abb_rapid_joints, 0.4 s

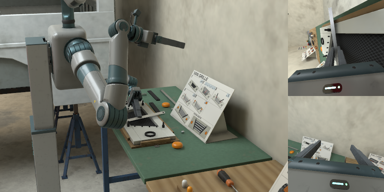R joints 11 65 57 142 -95 91 24, 435 -464 514, 95 15 -29, 17 -98 5, 128. L joints 25 30 -55 121 -112 57 -114, 396 -75 37, -5 -84 -54, -13 54 -83, 13. Torso joints 819. Base. Camera -173 -1973 816, 29 90 -32, 95 -30 -1
T_ROB_R: MoveAbsJ [11.0,64.8,57.0,142.0,-95.5,90.5,24.3], vmax, fine, tool0;
T_ROB_R: g_MoveTo 128.0;
T_ROB_L: MoveAbsJ [24.8,30.1,-54.6,121.4,-112.0,57.0,-113.7], vmax, fine, tool0;
T_ROB_L: g_MoveTo 12.9;
Set_torso [818.6];
Set_base [0.0,0.0,0.0];

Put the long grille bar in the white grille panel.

T_ROB_L: MoveAbsJ [24.8,30.2,-54.6,121.2,-111.8,57.0,-113.9], vmax, fine, tool0;
T_ROB_L: g_MoveTo 27.9;
Set_base [0.0,-0.1,0.0];
